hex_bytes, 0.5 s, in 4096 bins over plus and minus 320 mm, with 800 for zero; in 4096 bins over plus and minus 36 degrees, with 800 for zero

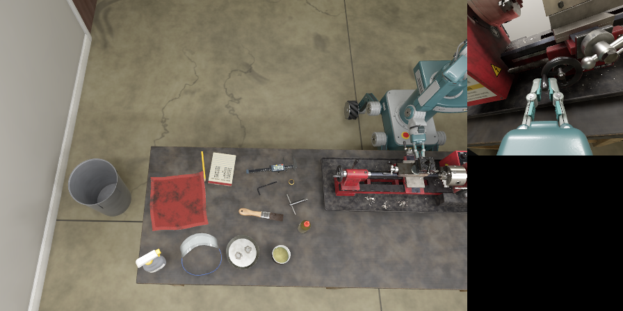R 824 1507 593, 2 18 -98, -97 25 3, 11. Base. Camera 2437, 0 93 37, 100 0 0

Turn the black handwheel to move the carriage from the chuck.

86C9137ED7F980F82EE12801804802
